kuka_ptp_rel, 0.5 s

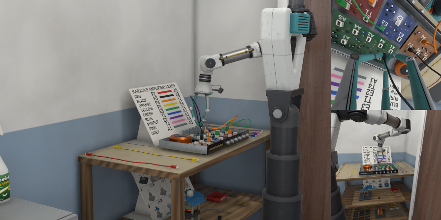R joints 74 64 -93 102 82 -68 -53, 551 -359 934, 5 12 -99, -3 99 12, 3, tips 0 -15 198, 3 2 198, -4 2 199. Torso joints 496. Base. Camera -606 1649 1345, 55 -82 -15, -83 -56 0

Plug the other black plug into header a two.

PTP_REL {A1 -2.06, A2 -0.31, A3 -0.27, A4 -1.44, A5 -0.91, A6 1.96, A7 -0.13}
GRIP(29.3)
